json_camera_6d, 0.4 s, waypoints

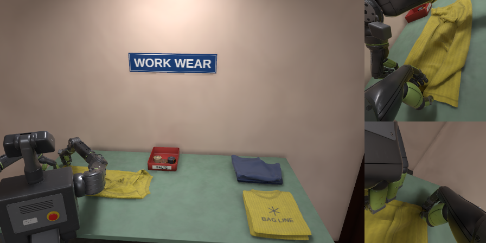R -796 301 1824, -1 92 38, -87 -20 44, 0, tips 14 36 124, 21 50 125, 6 49 125, -13 47 122, -28 49 109. L -829 344 1674, -2 98 21, -81 10 -58, 37, tips 15 -21 125, 21 -72 125, 4 -73 125, -13 -73 121, -28 -75 109. Base. Camera 994, 0 -93 -37
{"right": {"position": [-0.796, 0.301, 1.824], "rotation": [-0.486, 0.330, -0.809, -0.874, -0.197, 0.445], "gripper": 0.000, "thumb": [0.014, 0.036, 0.124], "index": [0.021, 0.050, 0.125], "middle": [0.006, 0.049, 0.125], "ring": [-0.013, 0.047, 0.122], "little": [-0.028, 0.049, 0.109]}, "left": {"position": [-0.829, 0.344, 1.674], "rotation": [0.585, 0.182, -0.791, -0.811, 0.104, -0.576], "gripper": 0.037, "thumb": [0.015, -0.021, 0.125], "index": [0.021, -0.072, 0.125], "middle": [0.004, -0.073, 0.125], "ring": [-0.013, -0.073, 0.121], "little": [-0.028, -0.075, 0.109]}, "base": [0.000, 0.000, 0.000]}

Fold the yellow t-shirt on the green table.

{"right": {"position": [-0.796, 0.301, 1.824], "rotation": [-0.486, 0.331, -0.809, -0.874, -0.197, 0.445], "gripper": 0.000, "thumb": [0.019, 0.067, 0.110], "index": [0.019, 0.032, 0.117], "middle": [0.005, 0.040, 0.120], "ring": [-0.013, 0.048, 0.122], "little": [-0.028, 0.050, 0.109]}, "left": {"position": [-0.829, 0.331, 1.672], "rotation": [0.548, 0.214, -0.809, -0.837, 0.120, -0.535], "gripper": 0.037, "thumb": [0.015, -0.020, 0.125], "index": [0.020, -0.073, 0.125], "middle": [0.004, -0.073, 0.125], "ring": [-0.013, -0.072, 0.121], "little": [-0.028, -0.075, 0.109]}, "base": [0.000, 0.000, 0.000]}
